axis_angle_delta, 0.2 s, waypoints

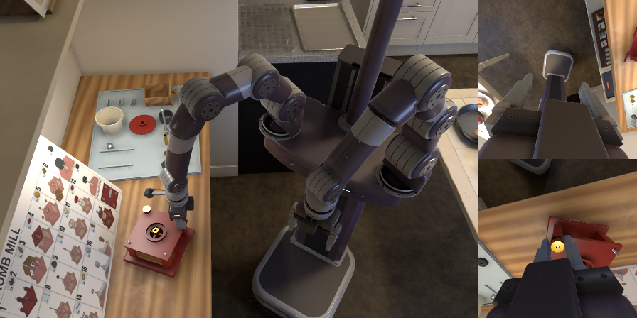R 394 -347 109, 1 0 -100, 83 55 0, 31. L 346 56 336, 0 0 -100, 0 -100 0, 94. Base. Camera 883 174 1292, -53 -33 -78, -53 85 0

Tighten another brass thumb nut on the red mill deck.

right position: 0.0 0.0 0.0; rotation: -0.33 0.53 -0.78 0.1
left position: 0.0 0.0 0.0
base: 0.0 0.0 0.0
